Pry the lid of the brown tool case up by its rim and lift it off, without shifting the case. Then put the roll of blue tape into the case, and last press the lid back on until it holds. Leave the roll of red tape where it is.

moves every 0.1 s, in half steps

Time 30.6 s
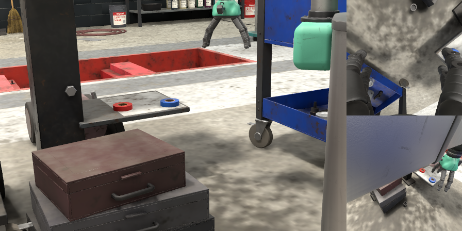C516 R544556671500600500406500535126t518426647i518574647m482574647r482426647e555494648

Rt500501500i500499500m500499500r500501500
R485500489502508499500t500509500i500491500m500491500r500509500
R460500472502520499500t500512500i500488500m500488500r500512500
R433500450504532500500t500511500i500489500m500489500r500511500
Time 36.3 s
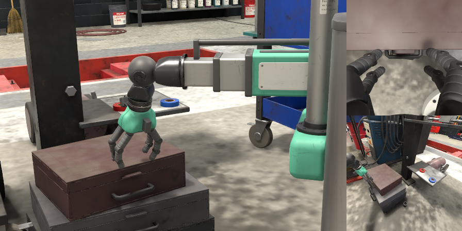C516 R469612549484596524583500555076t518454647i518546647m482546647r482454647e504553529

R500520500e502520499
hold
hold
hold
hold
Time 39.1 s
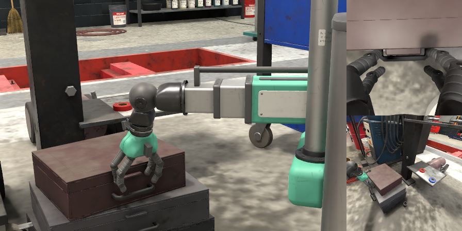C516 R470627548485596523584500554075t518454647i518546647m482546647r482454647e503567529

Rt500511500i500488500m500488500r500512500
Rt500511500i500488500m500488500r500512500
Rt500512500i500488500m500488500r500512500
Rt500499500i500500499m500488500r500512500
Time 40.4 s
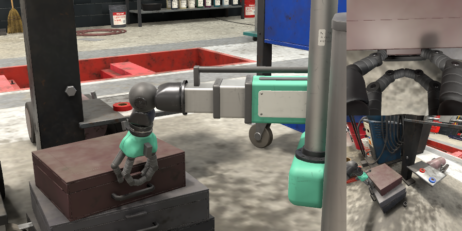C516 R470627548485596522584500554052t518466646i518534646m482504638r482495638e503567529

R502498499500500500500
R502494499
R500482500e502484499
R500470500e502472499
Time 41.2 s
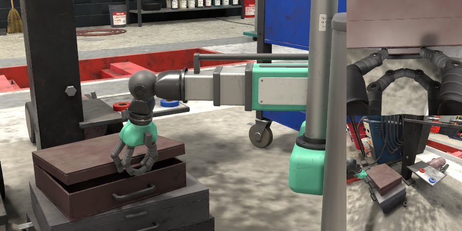C516 R470620548486596522584500554047t518469645i518532645m482505638r482496638e504560529

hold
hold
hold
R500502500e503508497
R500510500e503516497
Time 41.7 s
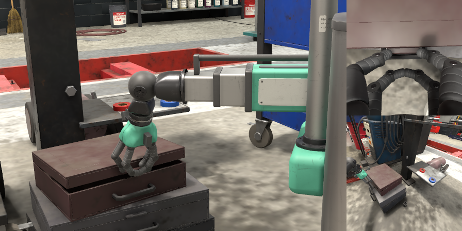C516 R470620548486596523584500554041t519472645i518529646m482505638r482496638e503561529

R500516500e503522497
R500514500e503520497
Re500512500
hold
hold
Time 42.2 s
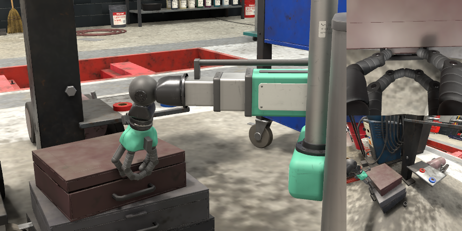C516 R470623548485596523584500554042t519472645i518529646m482505638r482496638e504563529

hold
R498506501t500541479i500443463m500469478r500530478
Rt500523492i500463485m500491496r500509496
R500502500t500495501i500499500m500525508r500474508
Rt500483502i500516501m500541508r500459508
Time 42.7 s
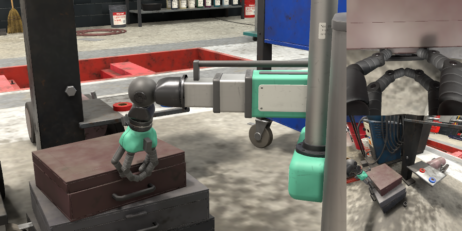C516 R470623548486596523584500554042t519471645i518529646m482508641r482492641e503564529

Rt500480502i500520501m500538506r500462506
Rt500486501
Rt500496499i500506499
Rt500501499
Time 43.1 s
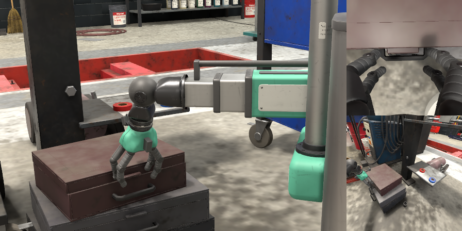C516 R470623548485596523584500554079t519453647i518547647m482545647r482455647e503564529

Ri500499500
R503500497
R504500494
hold
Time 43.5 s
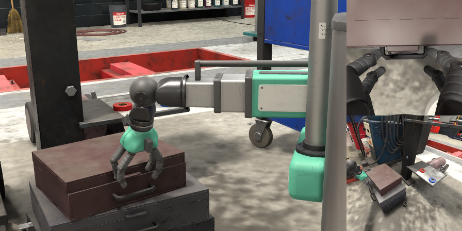C516 R470623547485596523584500554076t519454646i518546647m482546647r482454647e504564528

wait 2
R500502500
R500510500e500510500
R500518500e500518500
R500516500e500518500
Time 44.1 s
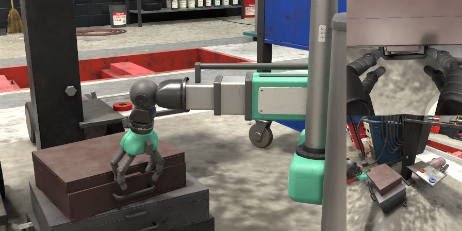C516 R470625547485596523584500554076t519454646i518546647m482546647r482454647e504566528

hold
hold
R500500500
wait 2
R495502504
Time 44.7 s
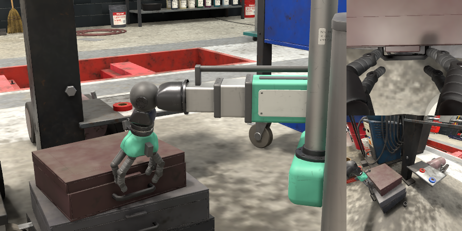C516 R471626547485596523584500554076t519454646i518546647m482546647r482454647e504567528

R492502506499502498500
hold
hold
Rt500500501
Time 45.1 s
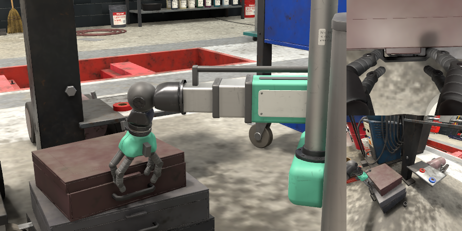C516 R470627547486596522584500553076t518454646i518546647m482546647r482454647e502567529

hold
Rt500504501i500496500m500496500r500504500
Rt500511500i500488500m500488500r500511500
Ri500488500r500512500
Rt500512500i500488500m500488500r500512500
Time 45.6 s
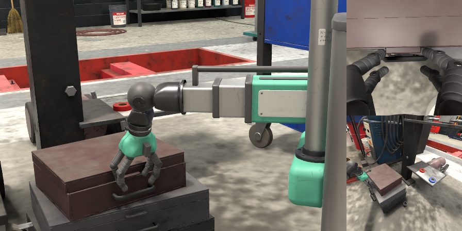C516 R469627547486596522585500553059t518462647i518537647m482537647r482463647e502567529

Rt500499500i500488500m500488500r500512500
Ri500500499m500488500r500513500
Rt500503499i500498499m500498499r500502499
Rt500526494i500474493m500477491r500523491
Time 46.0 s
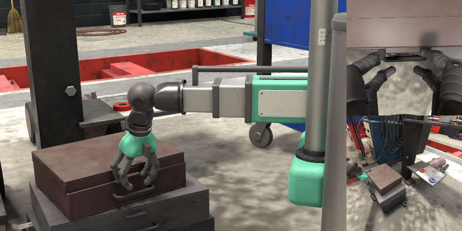C516 R469627548486596522585500553058t518461647i518535647m482525647r482475647e502567529

Rt500542484i500450477m500457474r500543474
Rt500550474i500437459m500449461r500551461
Rm500467475r500533475
Rt501550473i500434456m500466475r500534475
Rt501549474
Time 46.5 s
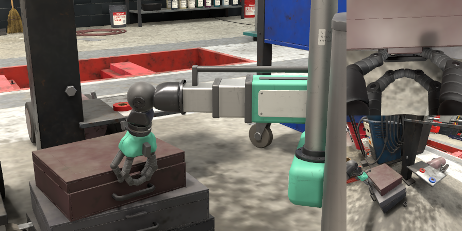C516 R469627547486597522585499553052t518467646i518536646m482505638r482495638e502567529

Rr500534473
hold
R498498501
R498488501e501488502
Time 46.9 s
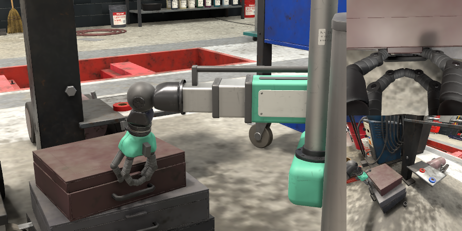C516 R469626547487597522584499554052t519468646i518536646m482504638r482495639e502567529

R500476500e503476501
R500468500e503468501
R500470500e504472500
R502482499
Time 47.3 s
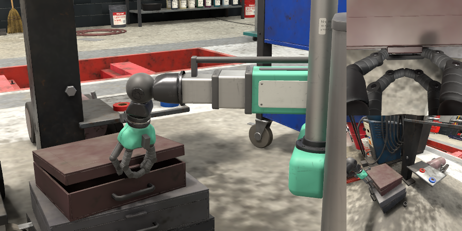C516 R469621548487597522584499553052t519467646i518536646m482504638r482495639e502561529

R502496499
R500502500499500503500
hold
hold
